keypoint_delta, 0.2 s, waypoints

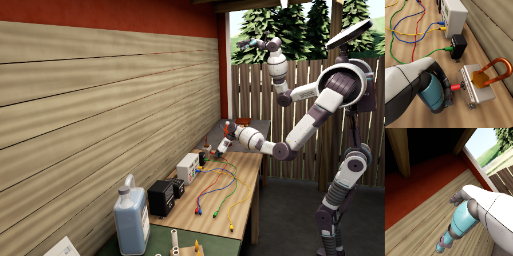R 366 -11 2071, -98 20 3, -2 -25 97, 119, tips 21 -14 152, 30 130 154, 6 130 155. L 126 777 1862, -43 77 48, 30 -38 88, 0, tips 24 -45 133, 28 -66 136, 9 -55 83. Base. Camera 1599, -2 28 96, 100 7 0

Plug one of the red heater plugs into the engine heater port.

R500500500t500500500i500500500m500500500 L491487505517510498516514489t501496498i501504498m500500500 B500500500
